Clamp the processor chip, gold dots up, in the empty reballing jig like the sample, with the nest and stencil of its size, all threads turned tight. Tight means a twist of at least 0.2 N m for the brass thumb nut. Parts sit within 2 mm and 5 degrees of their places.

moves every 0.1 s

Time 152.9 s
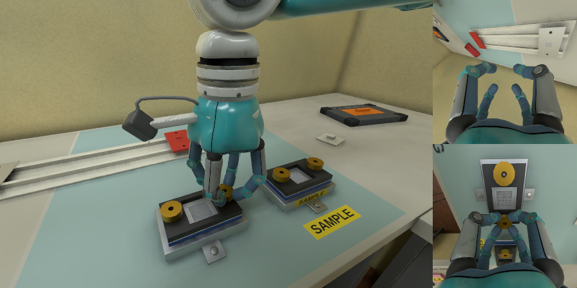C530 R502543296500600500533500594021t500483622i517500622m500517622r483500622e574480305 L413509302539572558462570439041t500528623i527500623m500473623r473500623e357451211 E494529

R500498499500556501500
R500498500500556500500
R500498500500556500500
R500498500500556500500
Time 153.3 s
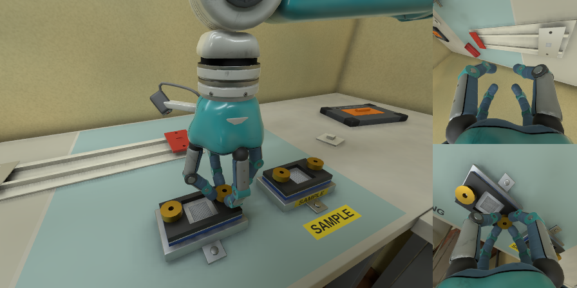C530 R502543296500600500596500528021t500483622i517500622m500517622r483500622e574483305 L413509302539572558462570439041t500528623i527500623m500473623r473500623e357451211 E494529

R500498500500555500500t500511494i483500490m500484492r518500490
R500499500500555500500t500510495i485500492m500487494r516500492
R500498500500556500500t500511494i483500491m500485492r518500490
R500498500500556500500t500510496i485500493m500487494r516500492
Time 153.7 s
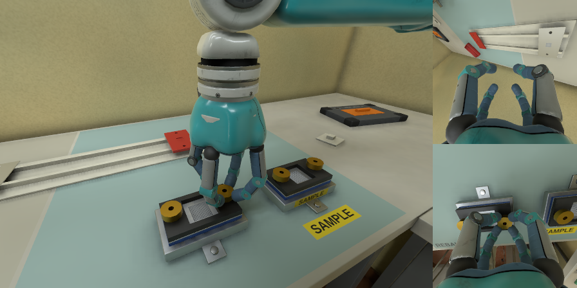C530 R502543296500600500585500448021t500483622i517500622m500517622r483500622e574486304 L413509302539572558462570439041t500528623i527500623m500473623r473500623e357451211 E494529

R500499500500556500500t500510495i484500492m500486493r517500491
R501498499500556500500t500512494i482500490m500483491r519500489
R501499500500555500500t500514493i479500489m500481490r521500488
R501499500500555500500t500512494i482500490m500483492r519500490
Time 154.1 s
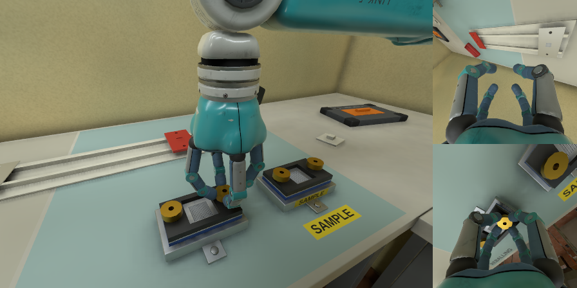C530 R502543296500600500519500402020t500483622i517500622m500517622r483500622e575490303 L413509302539572558462570439041t500528623i527500623m500473623r473500623e357451211 E494529

R501498499500556500500t500513493i480500489m500481490r521500488
R501499499500556499500t500514492i479500488m500480489r522500487
R501499500500556499500
R501499499500556500500
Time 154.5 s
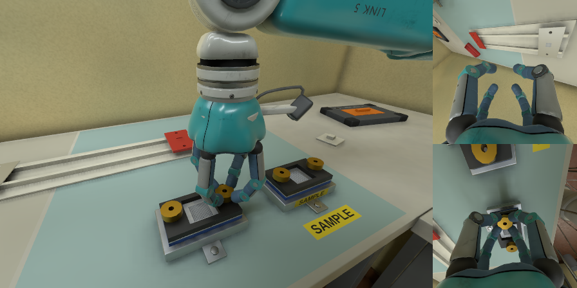C530 R502543296500600500448500414020t500484622i517500622m500517622r483500622e574495302 L413509302539572558462570439041t500528623i527500623m500473623r473500623e357451211 E494529

R501499499500552500500
R501499499500532500500
R501499499500511500500
hold
